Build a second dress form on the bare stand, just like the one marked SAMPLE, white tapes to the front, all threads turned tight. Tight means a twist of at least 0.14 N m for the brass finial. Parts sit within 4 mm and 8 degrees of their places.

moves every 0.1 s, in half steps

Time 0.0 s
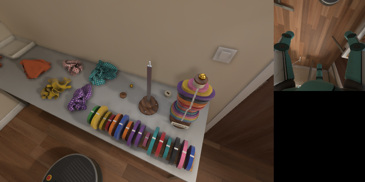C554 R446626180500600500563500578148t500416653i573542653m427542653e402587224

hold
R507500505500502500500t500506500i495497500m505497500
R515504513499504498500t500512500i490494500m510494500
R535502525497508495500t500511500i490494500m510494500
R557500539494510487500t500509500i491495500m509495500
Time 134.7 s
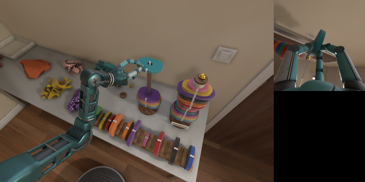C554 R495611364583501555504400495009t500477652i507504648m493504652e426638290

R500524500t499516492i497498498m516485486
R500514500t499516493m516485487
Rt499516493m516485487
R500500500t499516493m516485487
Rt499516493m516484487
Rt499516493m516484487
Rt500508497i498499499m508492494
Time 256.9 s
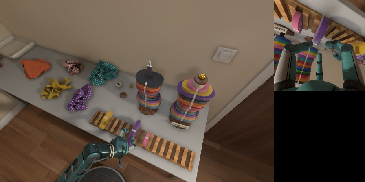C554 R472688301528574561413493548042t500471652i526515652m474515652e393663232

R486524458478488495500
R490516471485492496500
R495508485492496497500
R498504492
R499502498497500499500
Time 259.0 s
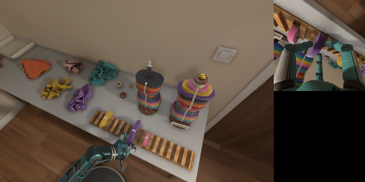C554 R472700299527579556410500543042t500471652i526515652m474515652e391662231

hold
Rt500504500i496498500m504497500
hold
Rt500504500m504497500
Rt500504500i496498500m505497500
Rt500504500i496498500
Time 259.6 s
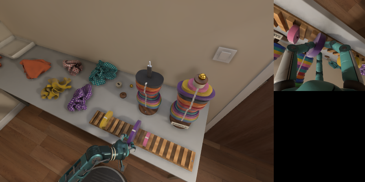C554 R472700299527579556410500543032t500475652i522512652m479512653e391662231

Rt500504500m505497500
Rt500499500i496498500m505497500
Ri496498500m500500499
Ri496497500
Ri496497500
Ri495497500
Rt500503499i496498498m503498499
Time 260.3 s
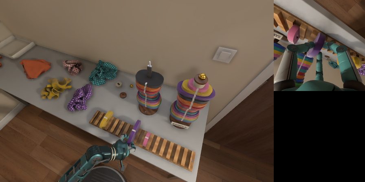C554 R472700299527579556410500543027t500475652i516509653m481511652e391662231

Rt500510496i490494494m511494495
Rt500515494i484491490m517490491
R500496500t500515493i484490489m516491491
R500488500i484491490m514492492
R500476500t500515494m510494495
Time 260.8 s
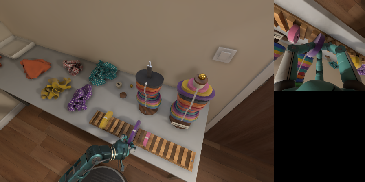C554 R472699299527579556410500543014t500478651i510506649m490506648e392662231

R499460498501500502500i487492493
R498448487504502505500i489493493
R498438472510506506500
R495434458514512511500
R494432452520518513500
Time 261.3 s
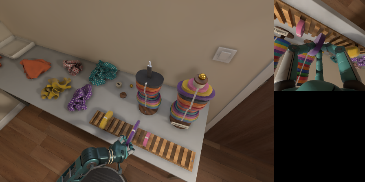C554 R471688295526577558411495546012t500478651i510505649m491505649e391662231

R501434462524520513500
R512436488528520511500i489492493m508495495
R524436522531520509500i489492493m508494495
R532436551533522504500i490492493m508494495
R534436568532522502500i490492493m507494495
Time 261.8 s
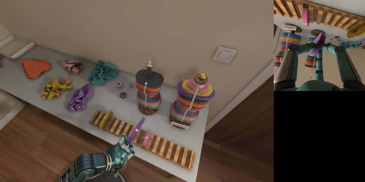C554 R475668294532562572423472558012t500479651i510505649m491505649e395663235

R532434574532520502500i490492494m507494495
R529432573535520503500i490492494m507494495
R525432570535520503500t500514493i490492493m507494495
R520430568535520503500i490491493m507494495
R517428565536518505500i490491493m507494495
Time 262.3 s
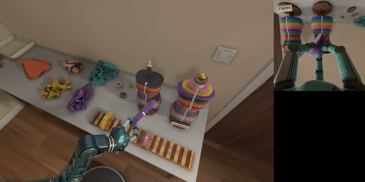C554 R482651313545540580435453560012t500479651i509505650m491505649e407662244

R512428561534518506500i491491494m507494495
R509428558534518506500i491491494m507494495
R505428555534518506500i491491494m507493495
R503430552535516507500i491491494m507493495
R499430547535516507500i491491493m507493495
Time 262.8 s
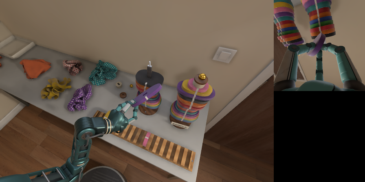C554 R485632328556518581448432552012t500479651i510506650m491505649e415659257

R495430545536516509500i491490493m507493495
R492430542536516509500i491490493m507493495
R490432538534516510500i491490493m507493495
R488434535534516510500i491490493m506493495
R485434532534514510500i492490493m506493495
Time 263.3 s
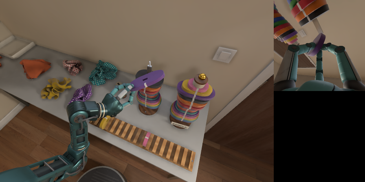C554 R483614338567500574461415535012t500479651i510506650m491505649e419654270

R485438532533514513500i492490493m506493495
R485442529533516513500t500514493i492490493m506493495
R492450538530516516500i492490494m506493495
R501464551527518518500i492490494m506493495
R513478567521520521500i492490494m506493496
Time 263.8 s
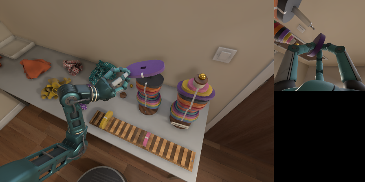C554 R481600347578490562477404514012t500479651i510506650m491505648e419646284

R525492583519522524500i492489494m506493496
R532498587517522525500i492489494m505493496
R532502583513520522500t500515494i492489494m506493496
R526502565510516520500i492489494m506493496
R516502546507510514500t500515493i492489493m506493495
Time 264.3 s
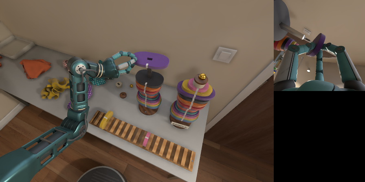C554 R488599365589498546496400504012t500479651i510506650m491505649e421631299

R508500525504504507500i492489494m506493496
R503500510i492489494m505493496
Rt500514493i492489493m505493495
R502500499500500500500i492489493m505493495
Ri492489493m505493495
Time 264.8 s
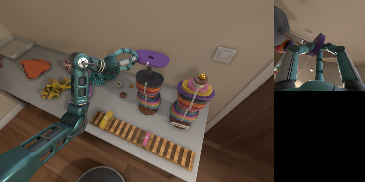C554 R490600370590502543501400501012t500479651i510506650m491505648e422628302

Ri493489493m505493496
Rt500515493i493489494m505493497
R500500500i493489494m504493497
Ri493489494m505493496
R498502501i493489494m505493496
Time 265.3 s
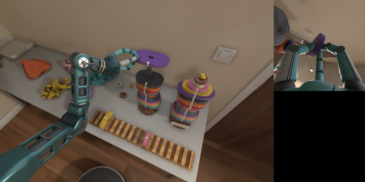C554 R490600370590502543501400501012t500479651i510506650m491505649e422628302

R497504504498502501500i493489494m505493496
R495512504497504499500i493488494m504493496
R495520504496504497500i493488494m504493496
R495532504i493488494m504493496
R497536504i493488494m504493497
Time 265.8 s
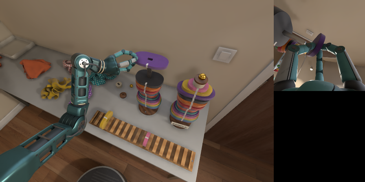C554 R489604371591502541501400503012t500479651i510506650m491505648e421629301

R500540500i493488494m504493497
R499540498i493488494m504493497
R499536498i493488494m504493497
R500526500i493488494m504492497
R500514500i494488494m504493497
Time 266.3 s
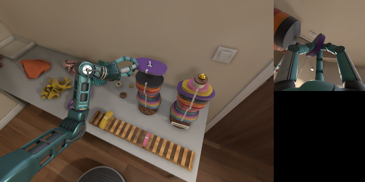C554 R489613371591502541501400503012t500479651i510506650m491505649e419633298

R500506500i494488494m504493497
Ri494488494m504493497
Ri494488494m503493497
Ri494488494m503493496
R500500500500502500500t500508496i497494497m502496498
Rt500500501i499500500m500500501
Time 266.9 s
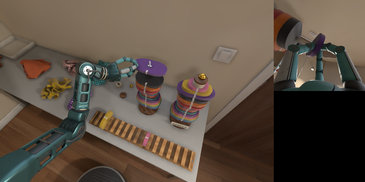C554 R489614371591502541501400503012t500479651i510506650m491505648e419634298

R500498500500500500500t500499500i501500500m499500500
R500498500t500499500i501501500m499501500
Rt500499499i502501500m498501500
Rt500499499i502501500m497502500
Rt500492500i514508501m486508502
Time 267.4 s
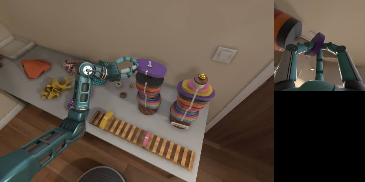C554 R489614371591502541501400503020t500474652i512507651m488507649e419634298

Rt500489500i519511501m483510503
Rt500490500m487508502
Rt500496501i507504501m493504502
R500502500
R500506500
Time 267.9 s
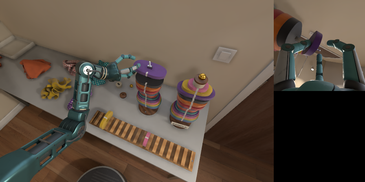C554 R489614371591502541501400503051t500463653i529517652m472516652e419634298

R500516500t500501500
R499530498
R494538496
R487538495
R478530491
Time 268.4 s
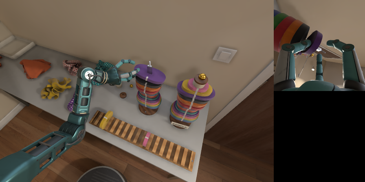C554 R488621371591502541501400503051t500464653i528516652m472516653e418637295

R469516486
R471506485
R477502489
R487500495
R495500498t500502500
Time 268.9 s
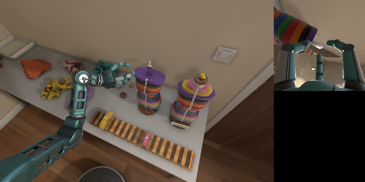C554 R481623368591502541501400503051t500464653i528516652m472516653e414641292

Rt500503500
Rt500503500
hold
R498502501497498499500m501499500
R494508501495496498500t500506498i493496498m508495497
R485516501487492497500t500503500i498499500m502499500
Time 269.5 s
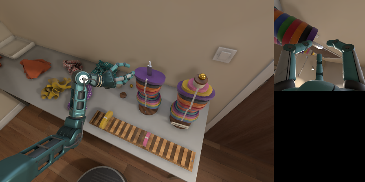C554 R481624368591502542500400505046t500468652i527516652m474515652e414641292

R477526503482486495500t500505499i495497499m506497498
R470534502476482492500t500510497i489493496m511493496
R462540501471478492500t500499501i501500501m498501501
R460544500469476491500
R460544500469476491500
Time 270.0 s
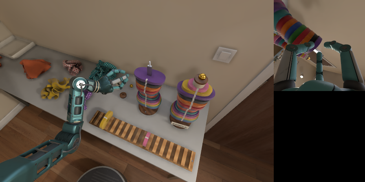C554 R473633369583507555492404526036t500473652i523513652m478513652e410646287

R459546498469476491500
R459546493470476493500t500499500
R460548491470476493500
R459546489469476491500
R458548487469476491500
